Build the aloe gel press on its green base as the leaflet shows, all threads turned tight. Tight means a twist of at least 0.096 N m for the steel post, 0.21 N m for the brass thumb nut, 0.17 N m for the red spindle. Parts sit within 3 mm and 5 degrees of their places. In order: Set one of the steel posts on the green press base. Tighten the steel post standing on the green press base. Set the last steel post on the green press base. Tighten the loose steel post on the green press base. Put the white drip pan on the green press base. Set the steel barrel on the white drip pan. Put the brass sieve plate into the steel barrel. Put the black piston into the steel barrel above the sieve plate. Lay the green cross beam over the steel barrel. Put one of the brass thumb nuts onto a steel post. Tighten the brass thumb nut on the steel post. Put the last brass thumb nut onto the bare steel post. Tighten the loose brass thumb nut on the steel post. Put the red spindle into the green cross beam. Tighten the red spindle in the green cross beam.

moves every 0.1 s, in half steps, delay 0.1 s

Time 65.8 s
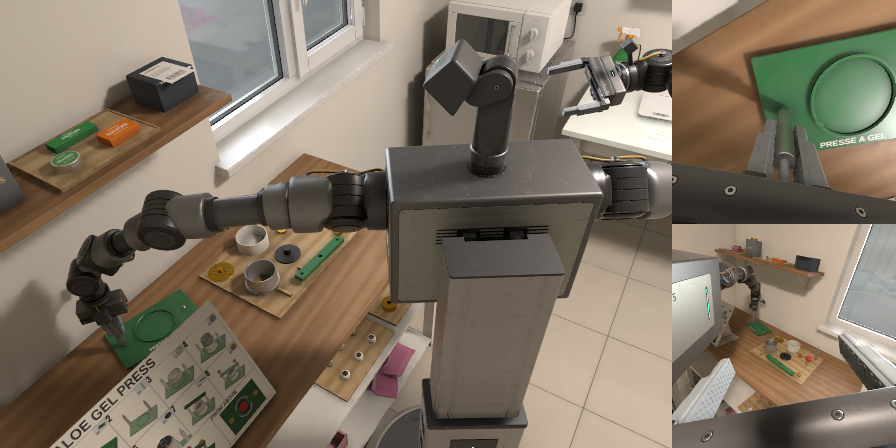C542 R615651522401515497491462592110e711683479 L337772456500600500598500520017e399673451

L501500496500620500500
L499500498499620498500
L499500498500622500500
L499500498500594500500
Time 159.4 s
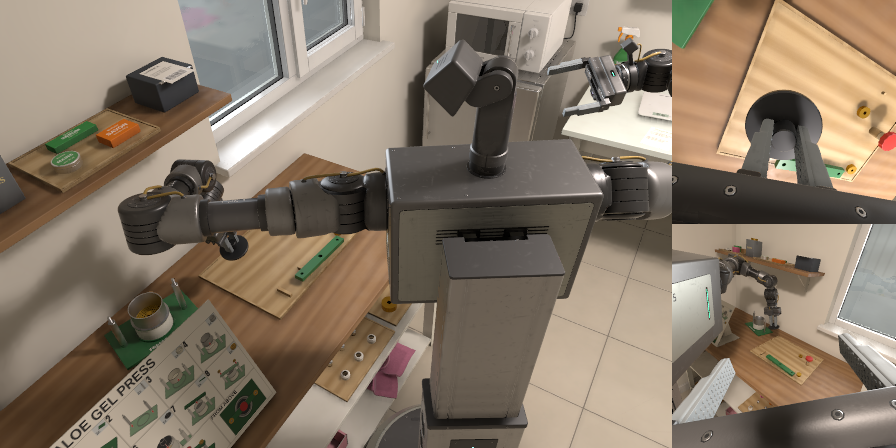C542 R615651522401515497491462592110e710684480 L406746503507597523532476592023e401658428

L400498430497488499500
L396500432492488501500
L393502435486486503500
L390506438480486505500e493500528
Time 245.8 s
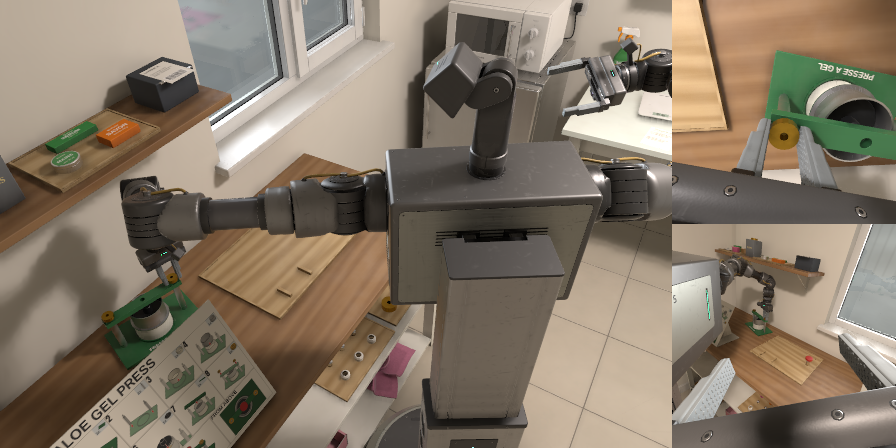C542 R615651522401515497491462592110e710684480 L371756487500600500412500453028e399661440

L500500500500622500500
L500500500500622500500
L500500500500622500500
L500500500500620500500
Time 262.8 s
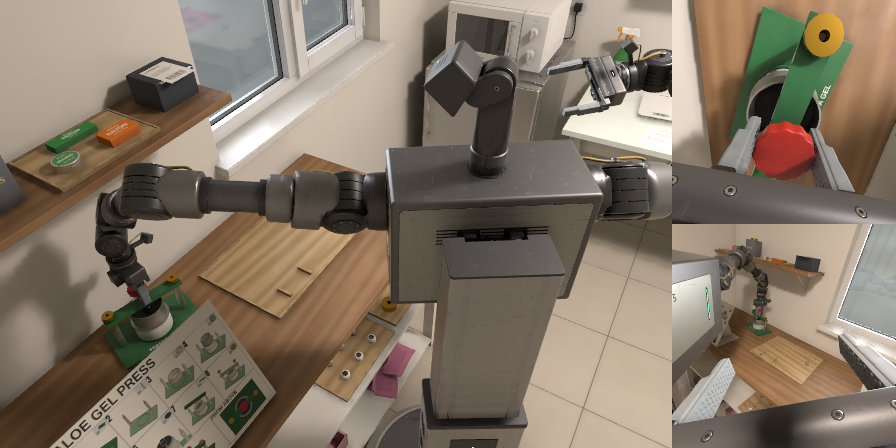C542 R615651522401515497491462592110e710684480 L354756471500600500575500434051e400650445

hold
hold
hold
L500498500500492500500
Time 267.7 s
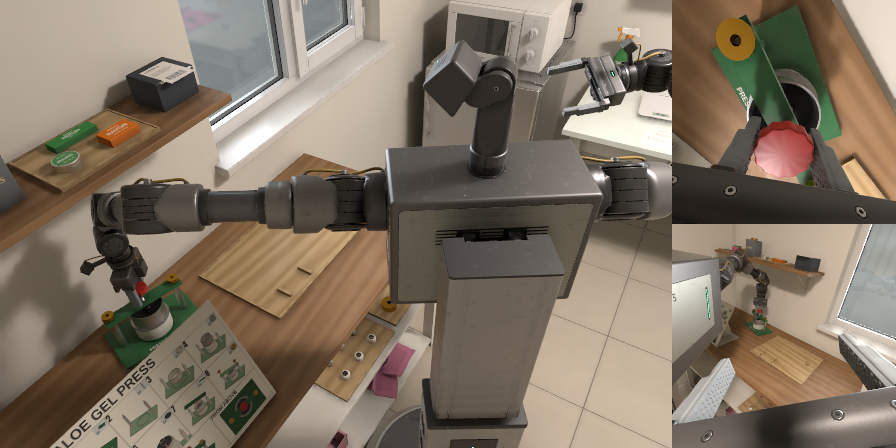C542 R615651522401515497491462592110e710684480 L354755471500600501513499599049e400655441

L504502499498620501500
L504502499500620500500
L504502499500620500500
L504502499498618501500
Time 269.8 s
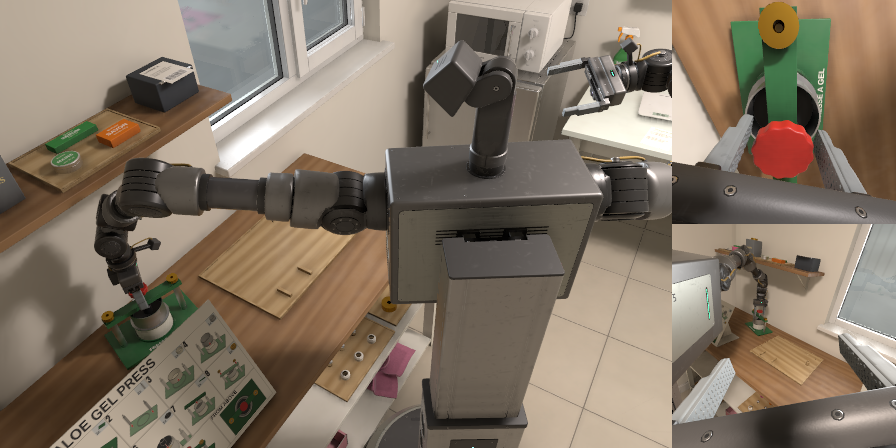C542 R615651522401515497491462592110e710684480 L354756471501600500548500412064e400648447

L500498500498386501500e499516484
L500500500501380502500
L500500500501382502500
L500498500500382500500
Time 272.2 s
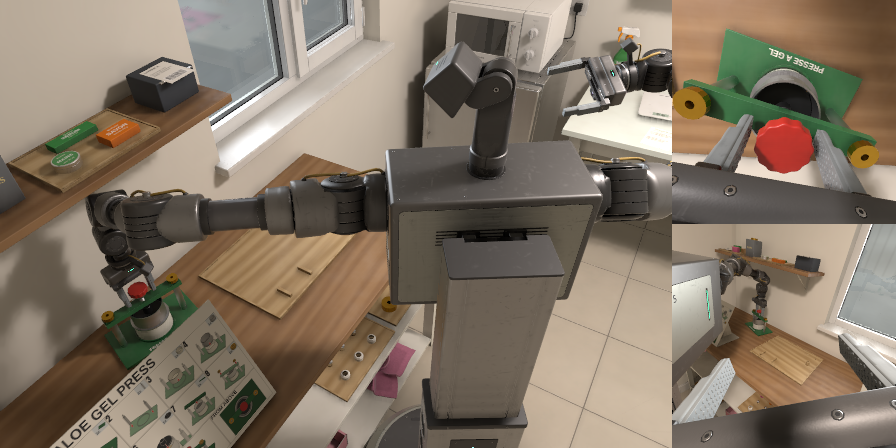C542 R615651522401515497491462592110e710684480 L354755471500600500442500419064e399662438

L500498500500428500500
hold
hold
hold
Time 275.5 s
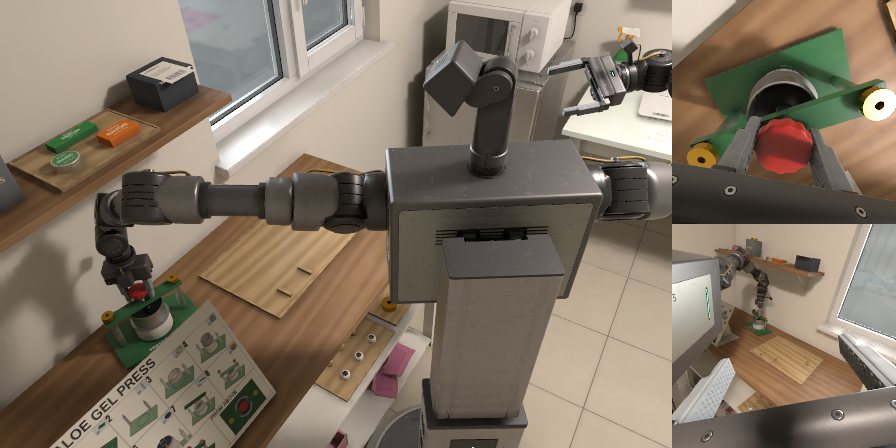C542 R615651522401515497491462592110e710684480 L354756472500600500600500507048e400652443

L501502497500620500500
L501502497500618500500
L501502497500620500500
L501502497500592500500
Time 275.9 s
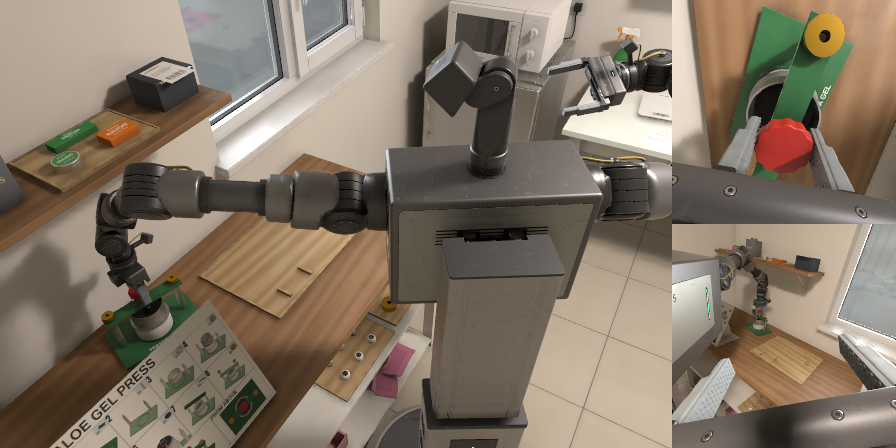C542 R615651522401515497491462592110e710684480 L354756472500600500568500426048e400649445

L499502498500544500500
hold
hold
L499502498500500500515
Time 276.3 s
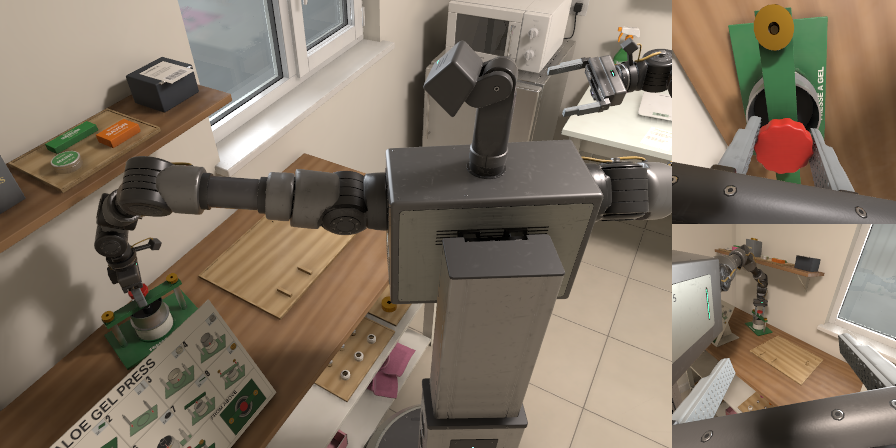C542 R615651522401515497491462592110e710684480 L354756472500600500542500409048e400648447

hold
hold
L500500500
L500498500500492500500
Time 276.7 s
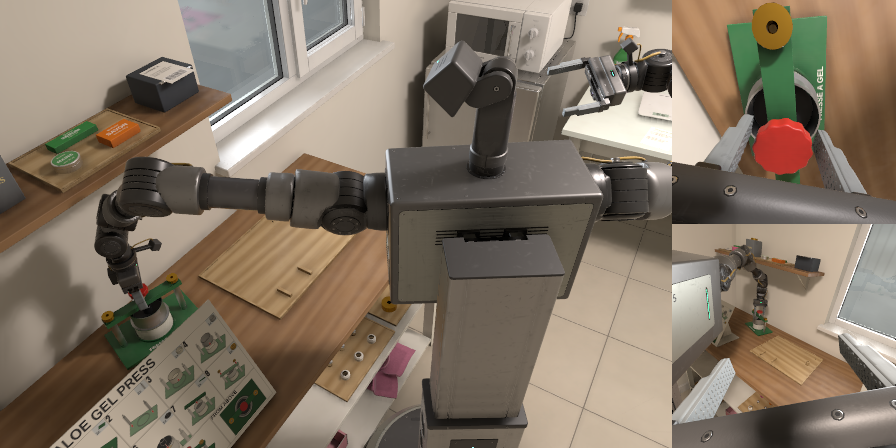C542 R615651522401515497491462592110e710684480 L354756471500600500542500409063e400648447

L500498500500450500500
L500498500500406500500
L500498500500386500500
L500498500500380500500
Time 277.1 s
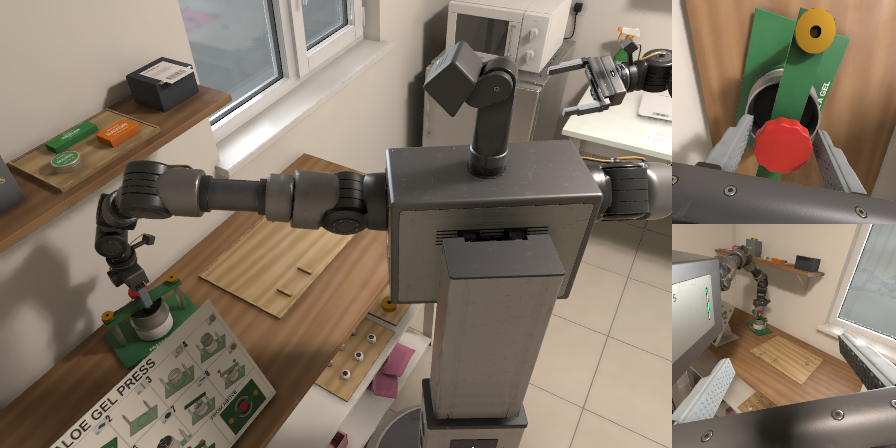C542 R615651522401515497491462592110e710684480 L354756471500600500578500437063e400649446

L500500500500380500500
L500500500498380501500
L501498502498380501500
L501498502500380500500
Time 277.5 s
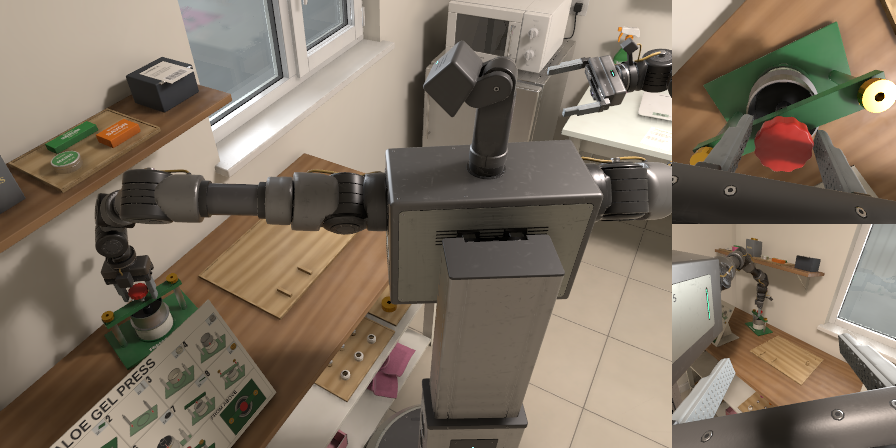C542 R615651522401515497491462592110e710684480 L354756471500600500598500521063e400651444

L500500500500382500500
L499500498500382500500
L500498500500382500500
L500498500500380500500e499512492
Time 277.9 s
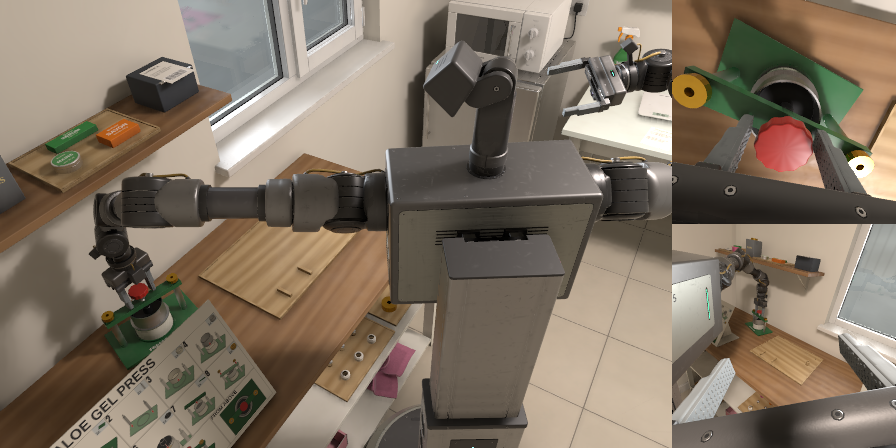C542 R615651522401515497491462592110e710684480 L354756471500600500547500588063e400654442

L500498500498378501500
L500498500498380501500
L500500500500382500500
L502500499500382500500
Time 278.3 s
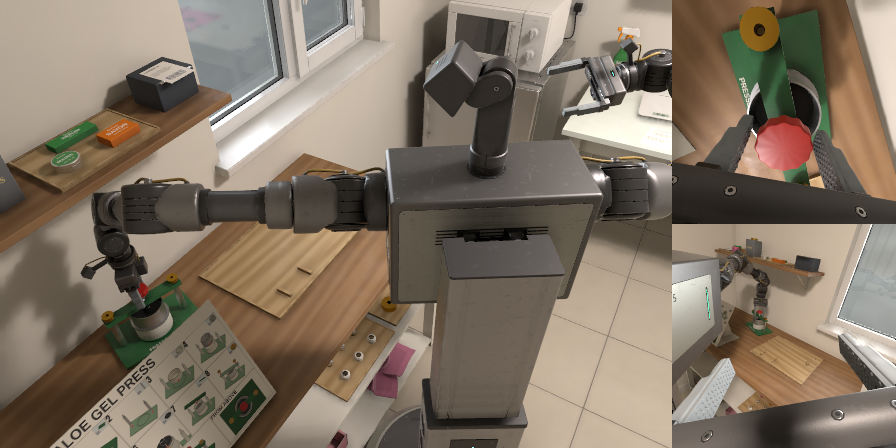C542 R615651522401515497491462592110e710684480 L354755471500600500460500592063e400656441

L500498500500382500500e499514490
L499498498500380500500
L500500500500382500500
L500500500498382501500
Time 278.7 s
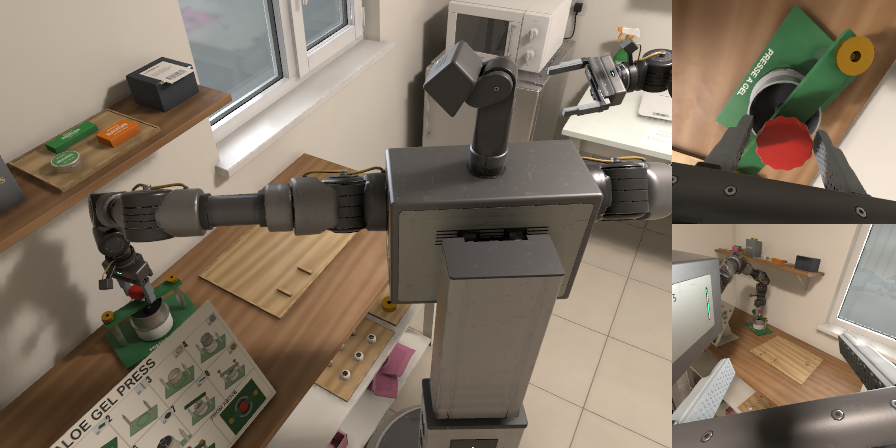C542 R615651522401515497491462592110e710684480 L354755471500600500404500528063e399658439

L502498499500380500500
L501498502500380500500
L500498500500380500500
L500500500500380500500
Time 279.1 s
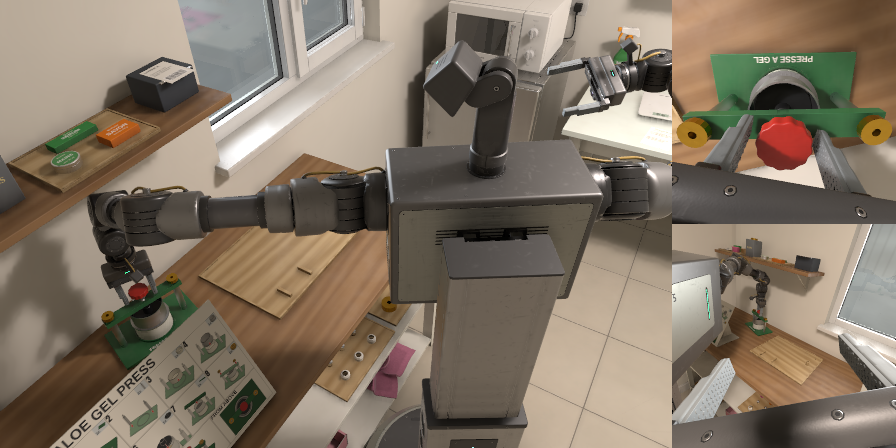C542 R615651522401515497491462592110e710684480 L354755471500600500418500443063e399660438

L501500497500380500500e500516494
L500498500500390500500
L500498500500430500500
L500500500500474500500
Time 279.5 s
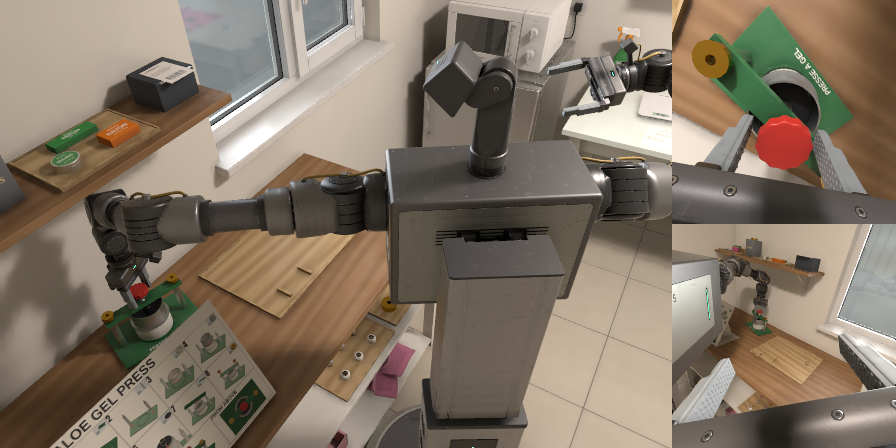C542 R615651522401515497491462592110e710684480 L354755471500600500488500401063e399663438

hold
hold
L500500500500502500481
hold
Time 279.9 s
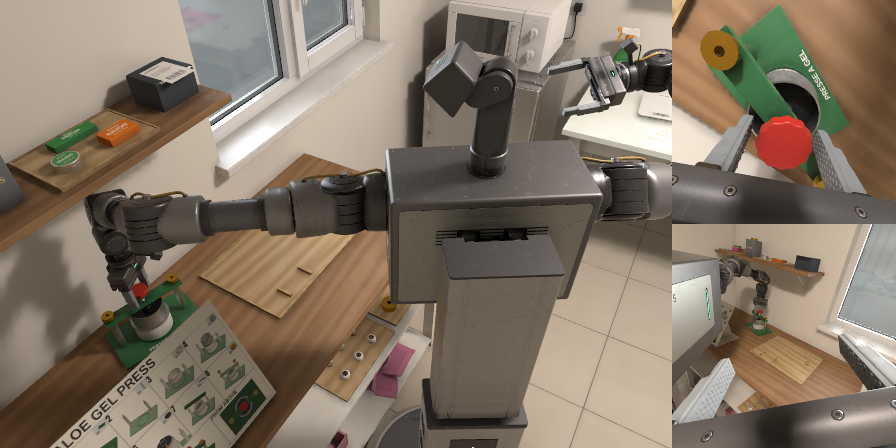C542 R615651522401515497491462592110e710684480 L354755471500600500491500400063e399663438

hold
hold
L502500499500508500500
L502500499500548500500
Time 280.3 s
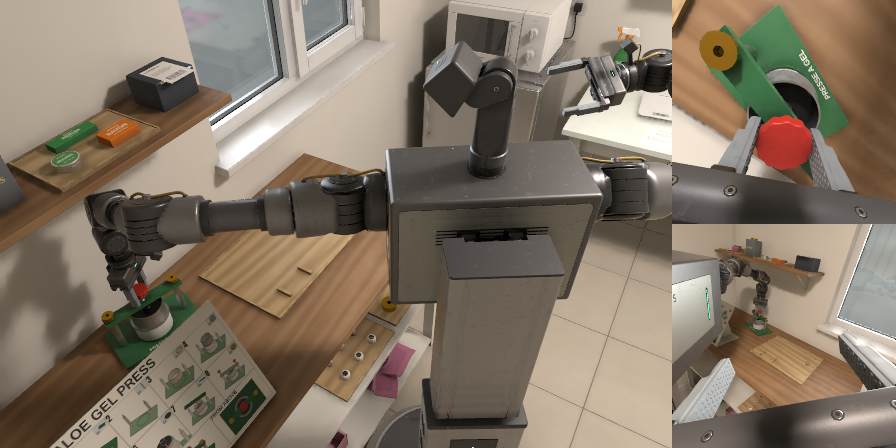C542 R615651522401515497491462592110e710684480 L354755471500600500490500401048e399663438

L500500500500594500495
L502500499500616500500
L502500499500620500500
L502500499500620500500
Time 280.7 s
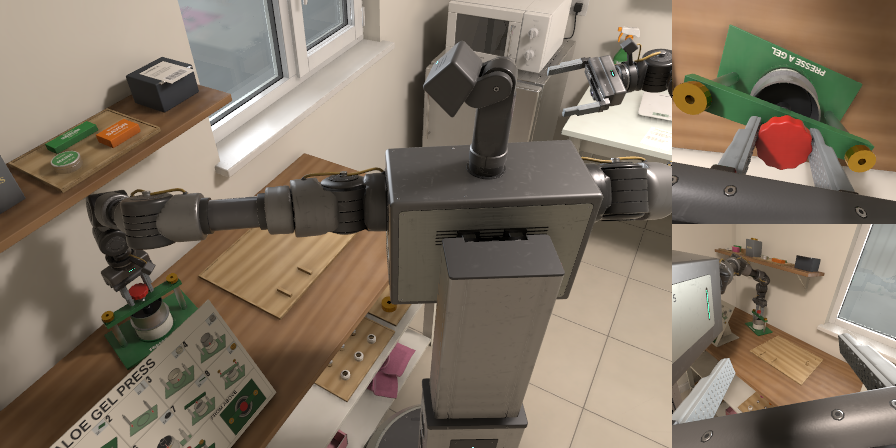C542 R615651522401515497491462592110e710684480 L354755471500600500430500429048e399661438

L502500499500620500500
L502500499500620500500
L502500499500620500500e501498502
L502500499500620500500
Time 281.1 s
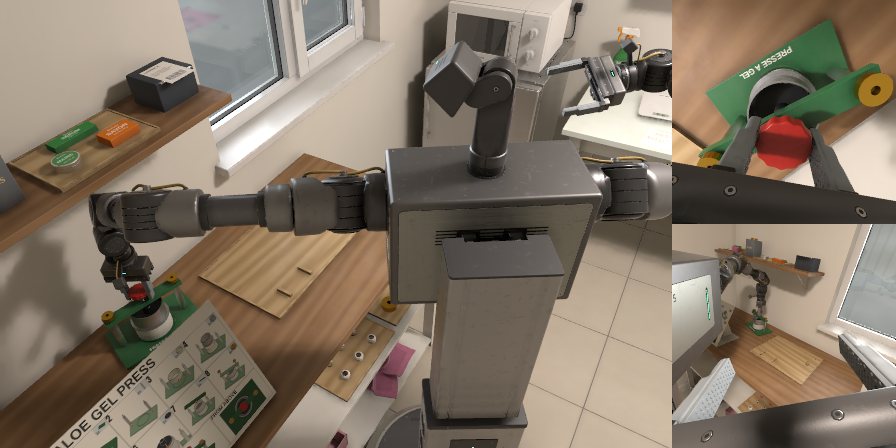C542 R615651522401515497491462592110e710684480 L354755471500600500400500510048e400658439

L502500499500620500500
L502500499498620501500
L502500499498620501500
L502500499499618498500
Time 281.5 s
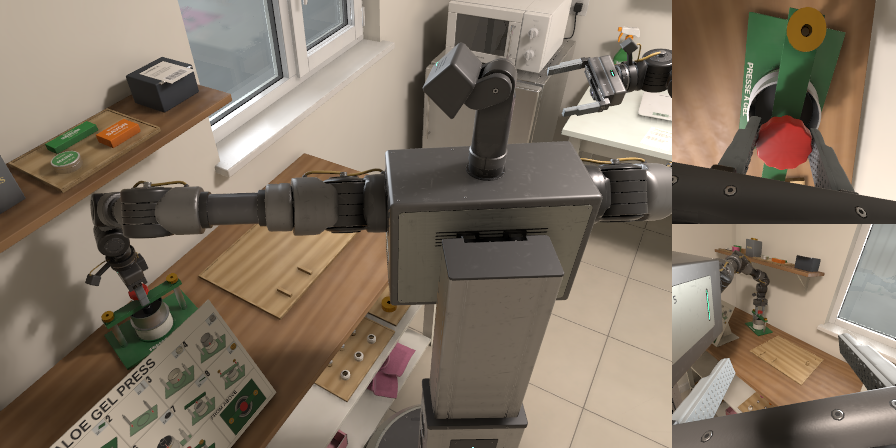C542 R615651522401515497491462592110e710685480 L354755471499600500455500589048e400656440

L502500499499618498500
L502500499500620500500e499494504
L502500499500622500500
L502500499500620500500
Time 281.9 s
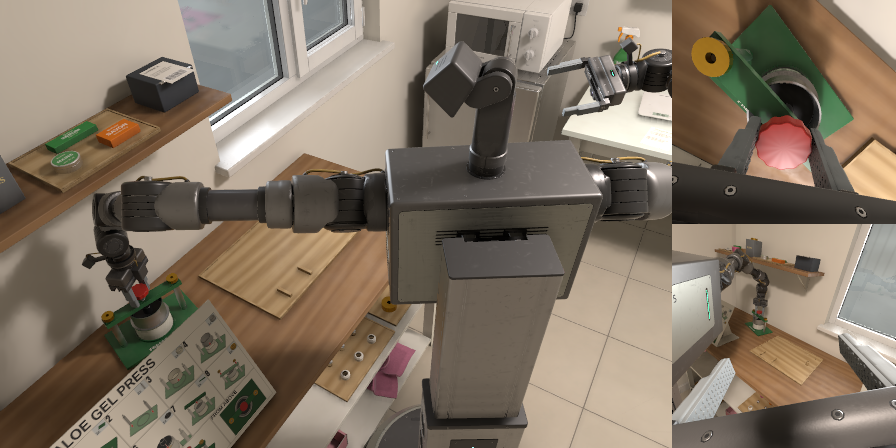C542 R615651522401515497491462592110e710684480 L354756471500600500529500596048e400655441

L502500499500620500500
L502500499500620500500
L502500499500620500500
L502502499500620500500
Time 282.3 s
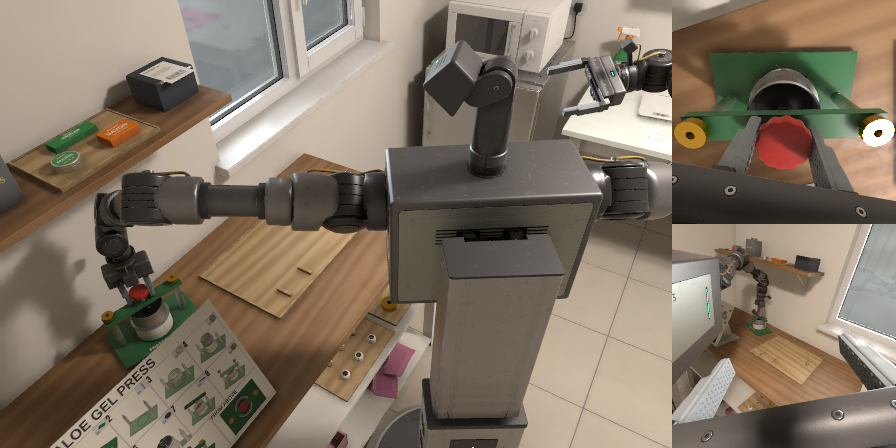C542 R615651522401515497491462592110e710684480 L354756471500600500593500538048e400652443

L502502499500620500500e501492508
L502502499500618500500
L502502499500620500500
L502502499500620500500
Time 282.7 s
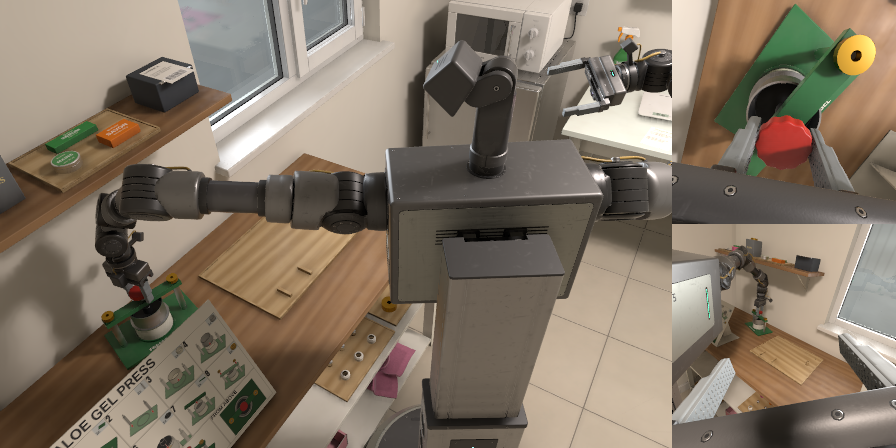C542 R615651522401515497491462592110e710684480 L354756471500600500588500452048e400650445

L502502499500610500500
L502500499500572500500
L502500499500528500500
hold
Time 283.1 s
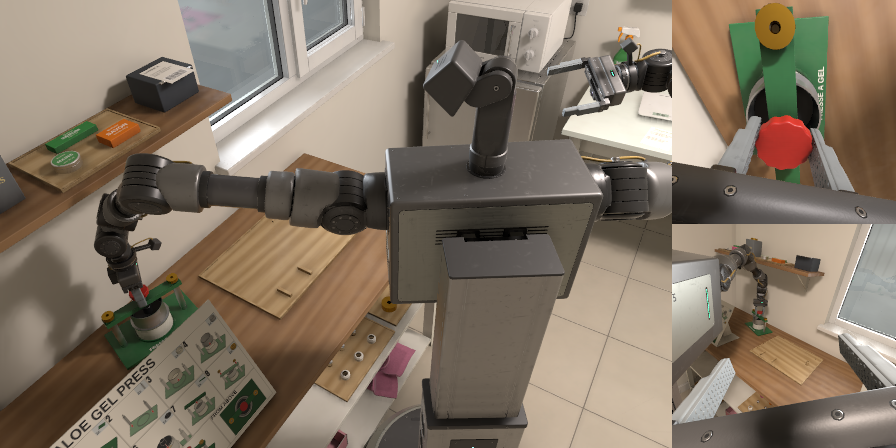C542 R615651522401515497491462592110e710684480 L354756471500600500541500409048e400647448

hold
L502500499500498500515
hold
hold
hold
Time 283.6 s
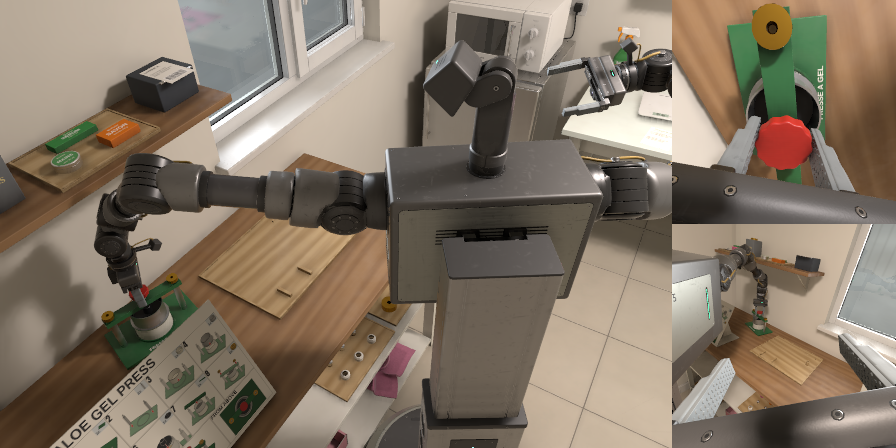C542 R615651522401515497491462592110e710684480 L354756471500600500541500409057e400647448

hold
hold
L498500501500492500500
L498500501500452500500
L500500500500408500500
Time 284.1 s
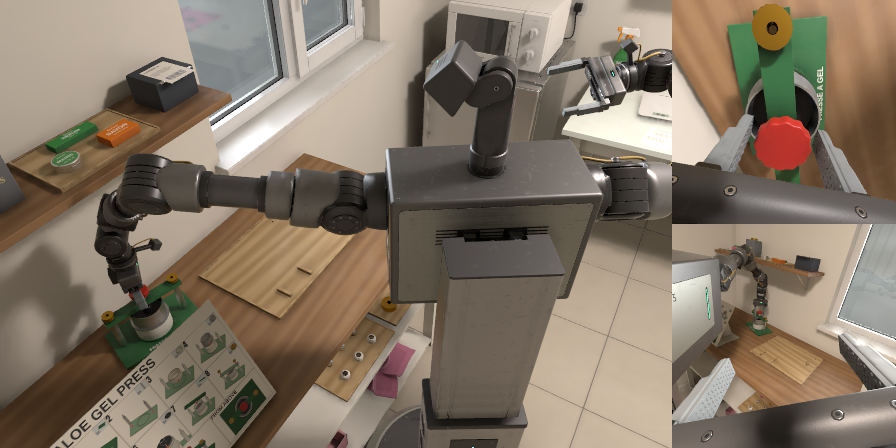C542 R615651522401515497491462592110e710684480 L354756471500600500547500412063e400648447

L500498500500386500500
L500498500500382500500
L500498500500380500500
L499500498500382500500
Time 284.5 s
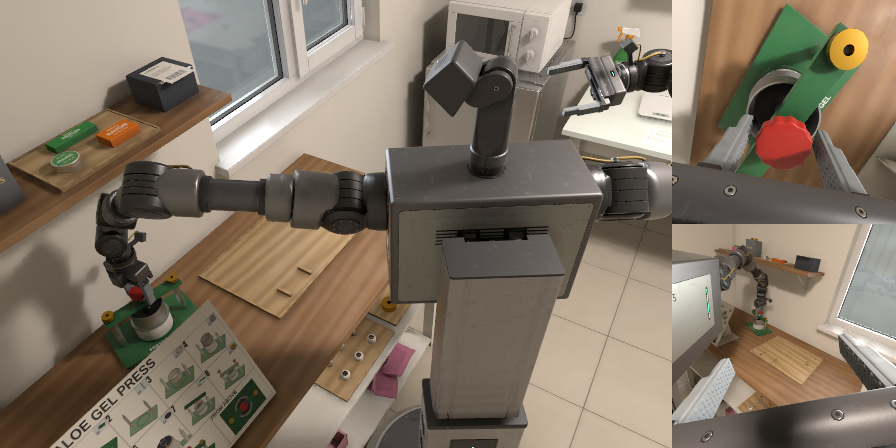C542 R615651522401515497491462592110e710684480 L354756472500600500594500465063e400649445

L500500500500382500500
L502500499500382500500
L502498499498380501500
L500498500498382501500
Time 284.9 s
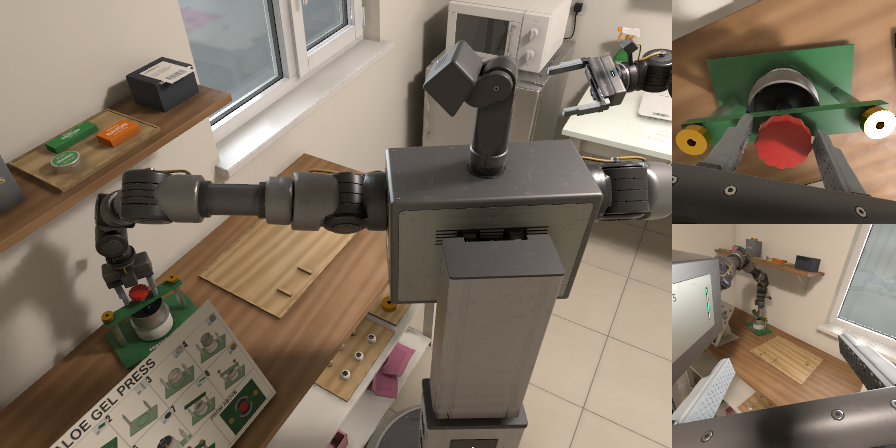C542 R615651522401515497491462592110e710684480 L354756471500600500581500558063e400652443

L500500500500382500500
L500500500500382500500
L500498500500380500500e499514492
L500498500500380500500
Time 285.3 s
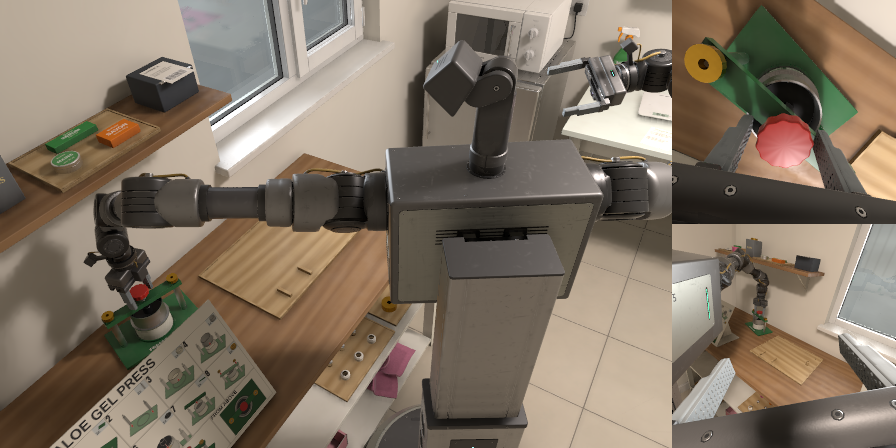C542 R615651522401515497491462592110e710684480 L354756471500600500518500598063e400654442

L500498500500382500500
L500500500500382500500
L500500500500382500500
L500500500500382500500
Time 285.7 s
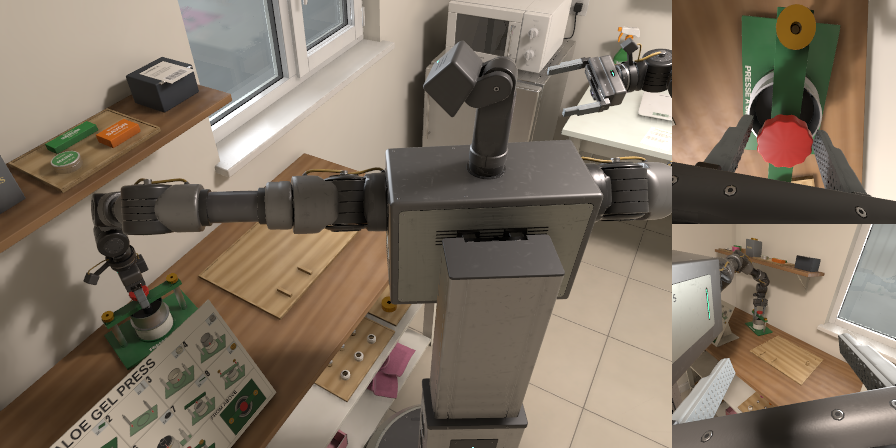C542 R615651522401515497491462592110e710684480 L354756471500600500435500576063e400656440

L500498500498380501500
L500498500498380501500e498516494
L500500500500382500500
L502500499502382499500
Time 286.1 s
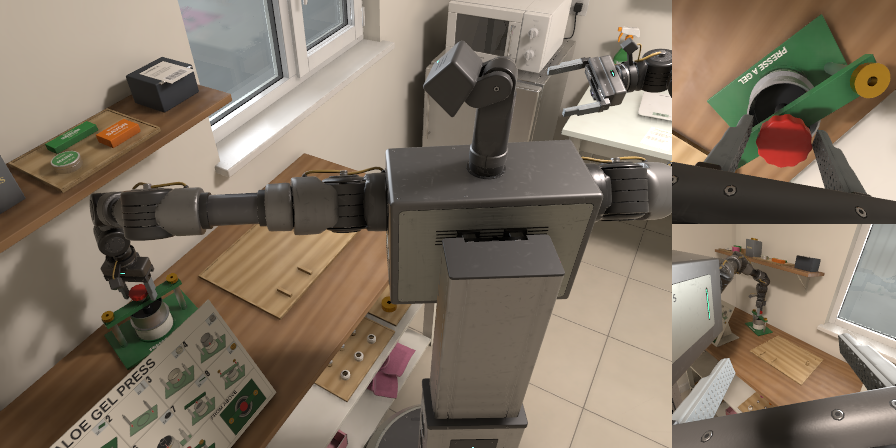C542 R615651522401515497491462592110e710684480 L354755471500600500400500498063e399659439

L502500499500384500500
L500498500500382500500
L500498500500382500500
L500498500500380500500
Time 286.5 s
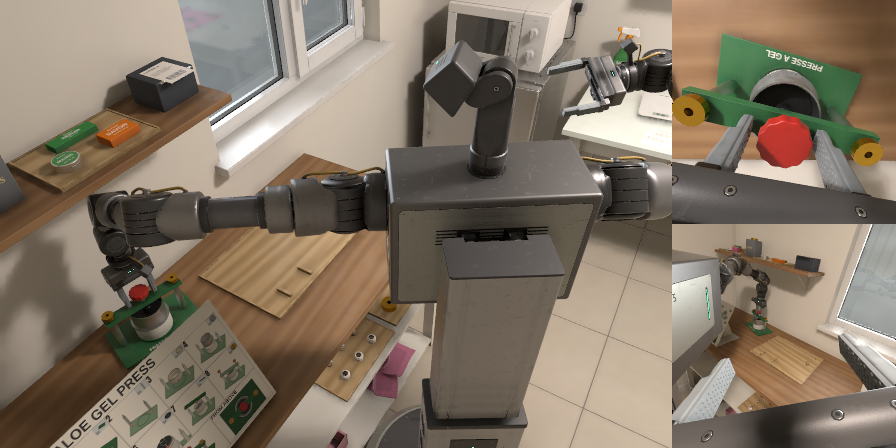C542 R615651522401515497491462592110e710684480 L354755471500600500437500422063e399660438

L500500500500382500500
L500500500500390500481
L500500500500428500500
hold
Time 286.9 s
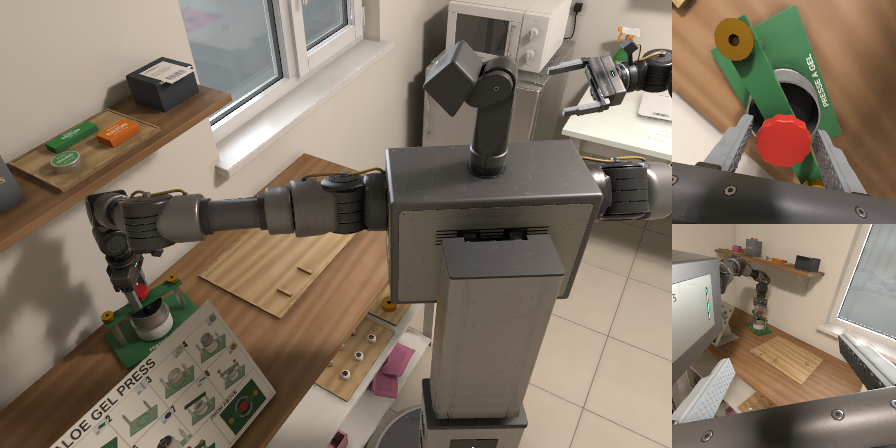C542 R615651522401515497491462592110e710684480 L354755471500600500517500401063e399662438

hold
L500498500500500500500
hold
L502498499500508500500
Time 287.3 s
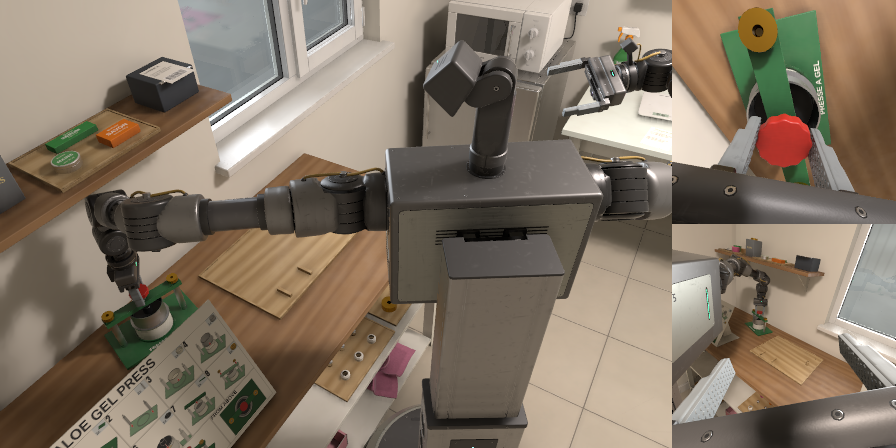C542 R615651522401515497491462592110e710684480 L354755471500600500529500404049e399662438

L502498499500550500495e499502498
L500500500500596500500
L500500500500618500500
L502500499500622500500
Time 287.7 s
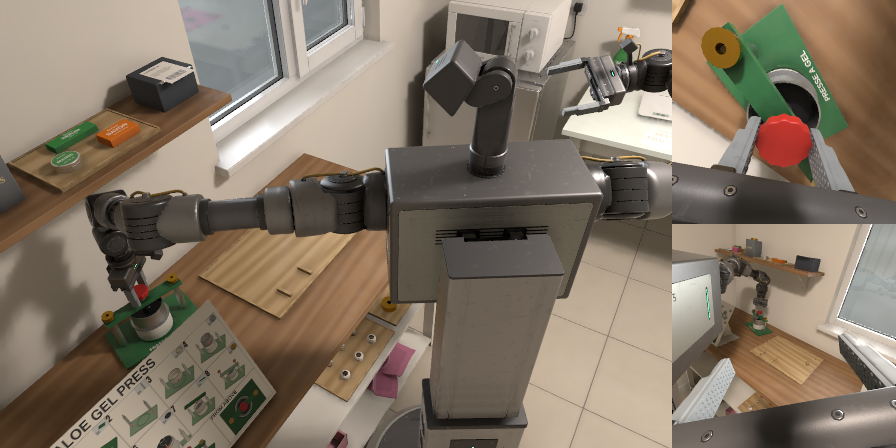C542 R615651522401515497491462592110e710684480 L354755471500600500482500402048e399662438

L502500499500620500500
L502500499500620500500
L502500499499620498500
L502500499499622498500e499498503
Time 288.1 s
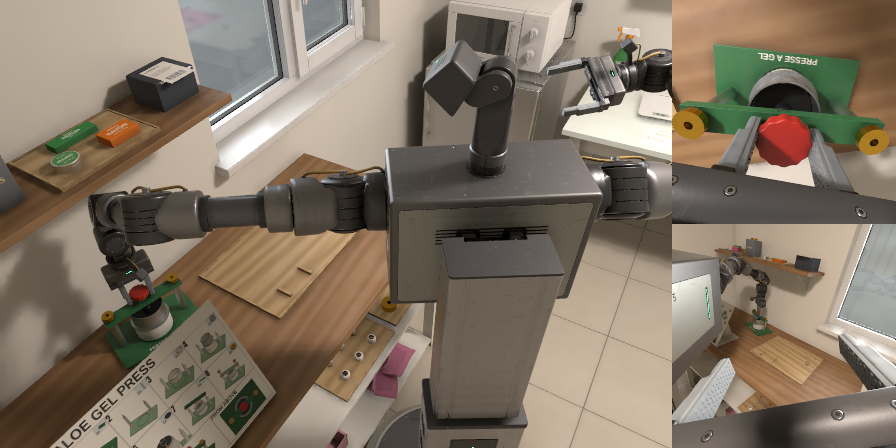C542 R615651522401515497491462592110e710684480 L354756471500600500413500452048e399659438

L502500499500624500500
L502500499500622500500
L502500499499620498500
L502500499499620498500
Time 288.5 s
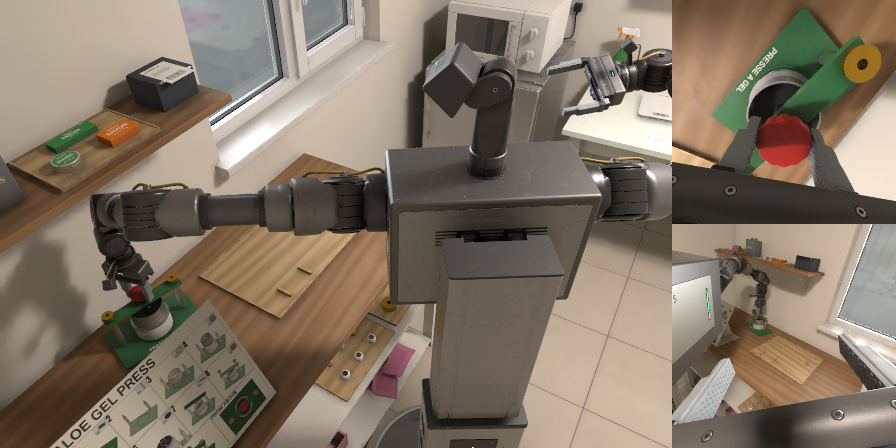C542 R615651522401515497491462592110e710684480 L354756471500600500413500549048e400657439

L502500499500620500500
L502500499500622500500
L502500499497622499500
L502500499498614501500e499498504
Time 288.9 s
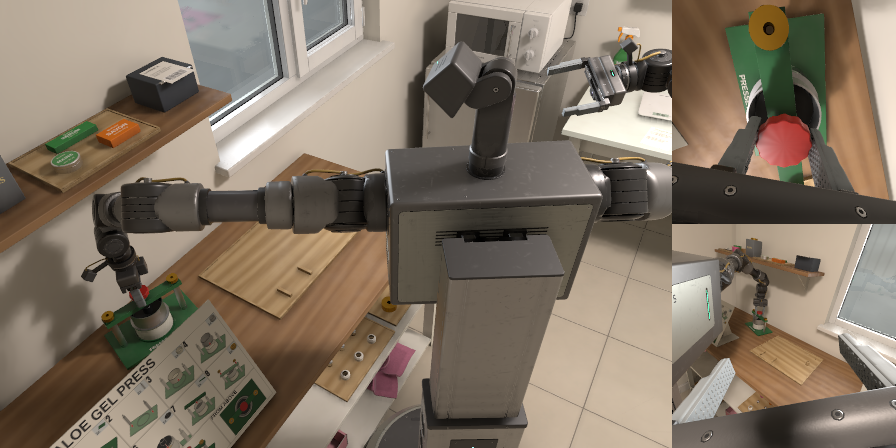C542 R615651522401515497491462592110e710684480 L354756471500600500484500599048e400655441

L502500499500572500500
hold
hold
hold
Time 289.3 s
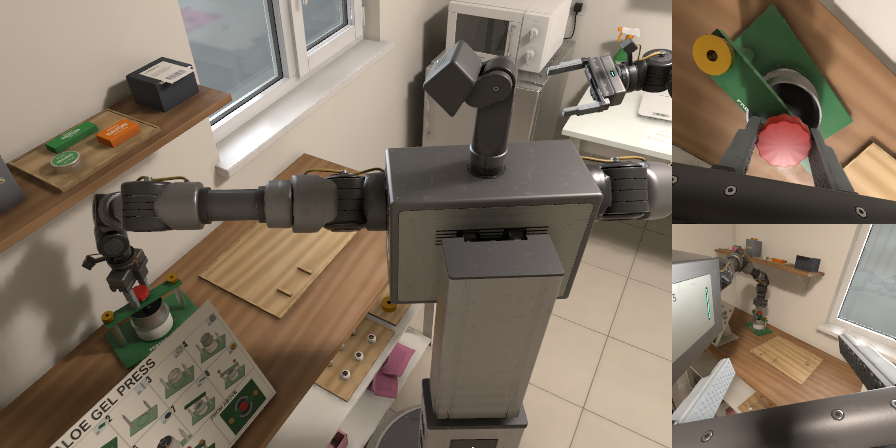C542 R615651522401515497491462592110e710684480 L354756471500600500516500599048e400655441

L502500499500550500500
L502500499500600500500
L502500499498618501500
L502500499498620501500
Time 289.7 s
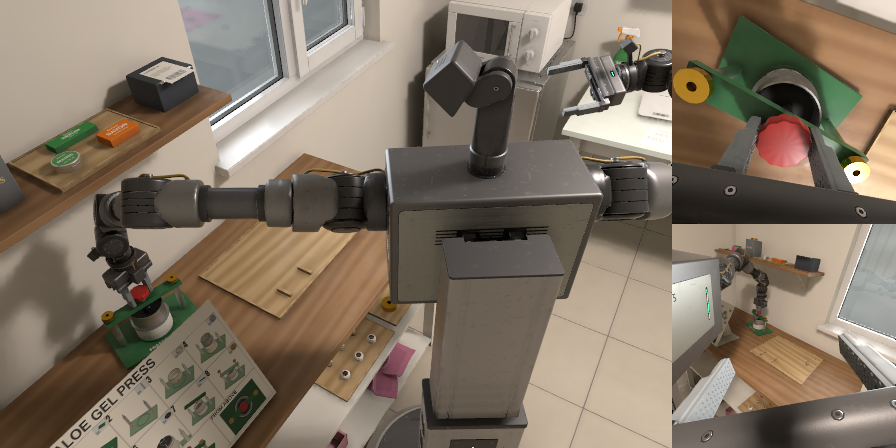C542 R615651522401515497491462592110e710684480 L354756471500600500567500574048e400653442

L502500499500622500500
L502500499500618500500
L502500499500602500500
L502500499500584500500
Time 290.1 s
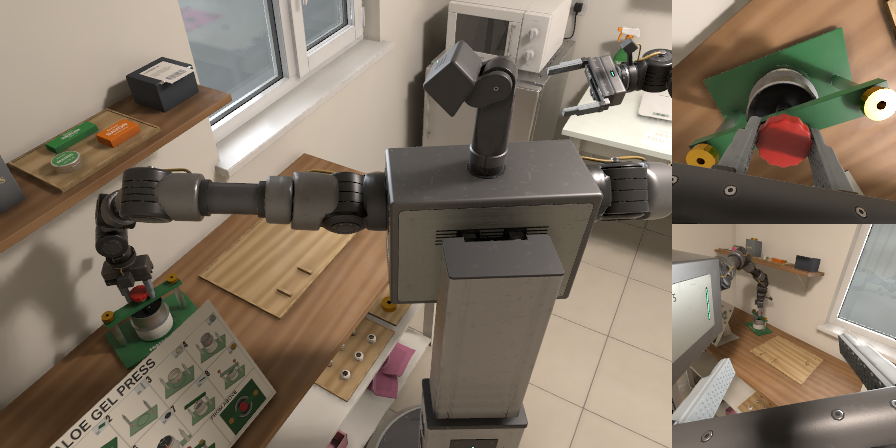C542 R615651522401515497491462592110e710684480 L354756472500600500600500499048e400650445

L502500499500576500500
L502500499500574500500
L502500499500576500500e501494504
L502500499500572500500
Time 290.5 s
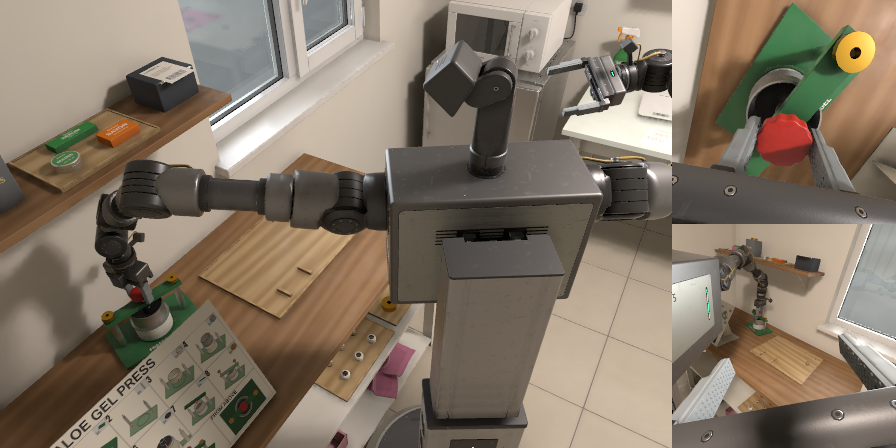C542 R615651522401515497491462592110e710684480 L354756471500600500589500454049e400649446

L503500501500546500505
hold
L503500501499506498504
hold
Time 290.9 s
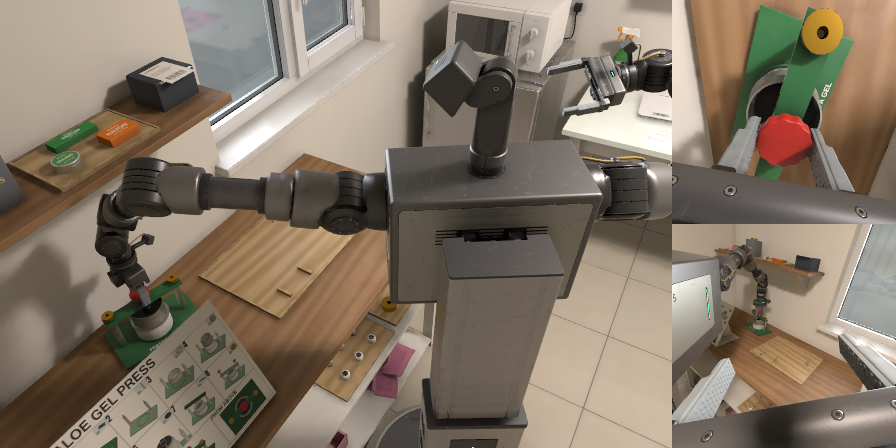C542 R615651522401515497491462592110e710684480 L354756471500600500573500432049e400648447

hold
L502498499500500500500
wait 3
L502498499500520500500
L502498499500536500500
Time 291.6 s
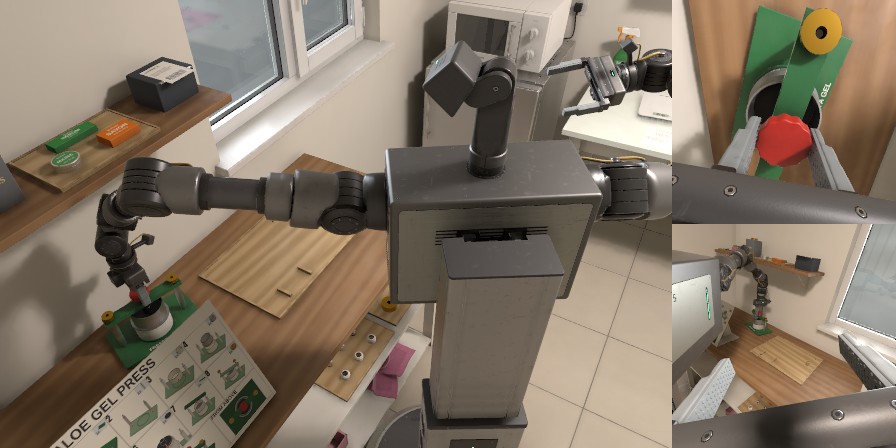C542 R615651522401515497491462592110e710684480 L354756471500600500572500431049e400648447

L502498499500530500500
hold
hold
L502500499500504500515
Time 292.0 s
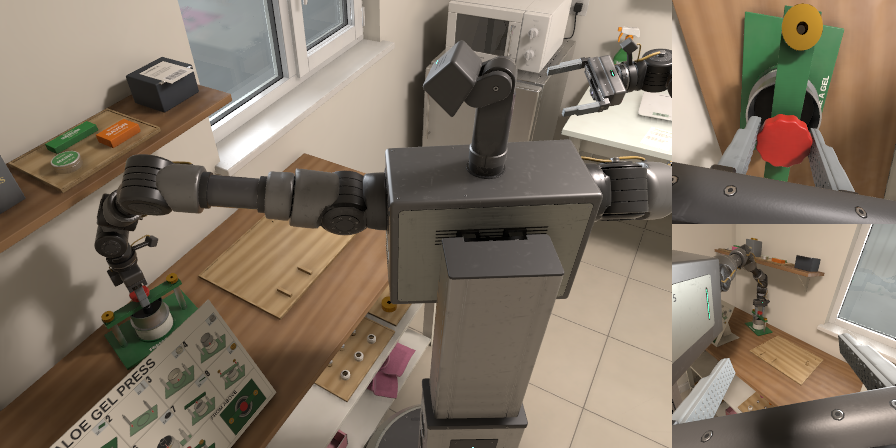C542 R615651522401515497491462592110e710684480 L354756471500600500561500421049e400647448

hold
hold
hold
L501498502
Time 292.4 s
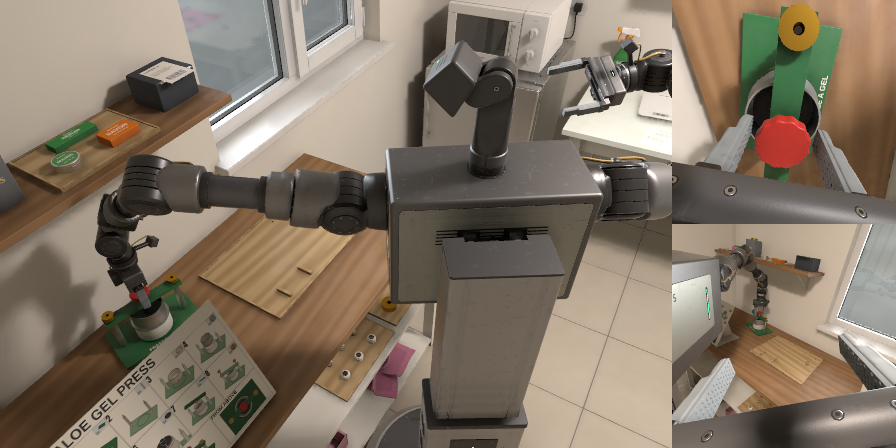C542 R615651522401515497491462592110e710684480 L354756471500600500560500420064e400647448

L512492511
L528486520
L548478530501502502500
L565472537498504505510
